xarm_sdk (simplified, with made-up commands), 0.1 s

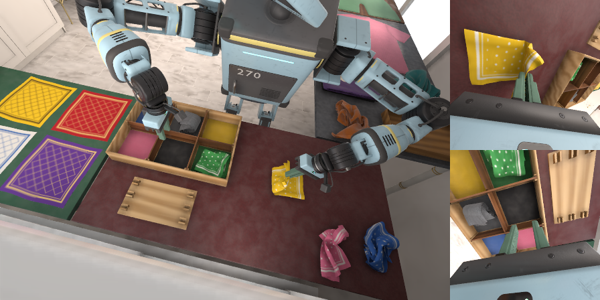R 419 -289 203, 1 1 -100, 100 -1 1, 30. L 406 193 89, 4 -48 -87, 5 -87 48, 4. Base. Camera 785 -43 793, -51 -4 -86, -22 97 9
right.set_servo_cartesian([419.0, -288.9, 203.1, 179.4, -0.9, 89.4])
right.set_gripper_position(232)
left.set_servo_cartesian([406.2, 192.6, 89.2, 151.0, -0.6, 3.6])
left.set_gripper_position(28)
base.move(0.0, 0.0, 0.0)

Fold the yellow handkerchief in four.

right.set_servo_cartesian([419.0, -288.7, 203.1, 179.4, -0.8, 89.4])
left.set_servo_cartesian([405.1, 209.9, 80.0, 146.9, -0.3, 3.6])
left.set_gripper_position(29)
